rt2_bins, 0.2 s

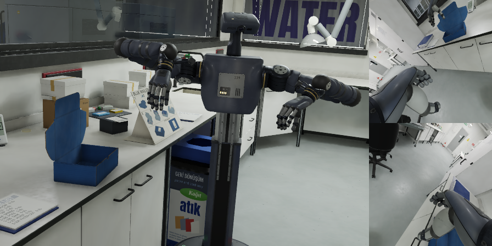R 534 -255 311, 0 0 -100, 100 -9 0, 84, tips 15 -3 125, 21 96 125, 4 96 125, -13 97 122, -28 97 106. L 470 232 252, 10 -15 -98, -56 81 -18, 54, tips 15 -12 124, 21 -81 126, 4 -82 126, -12 -82 122, -28 -84 109. Base. Camera 2096 0 622, -97 -10 -23, -12 99 6

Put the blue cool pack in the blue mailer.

0 128 128 128 128 128 128 31 128 128 128 128 128 128 128 128 128 128 128 128 128 128 128 128 128 128 128 128 128 111 128 128 128 128 128 128 128 128 128 128 128 128 128 128 128 128 128 107
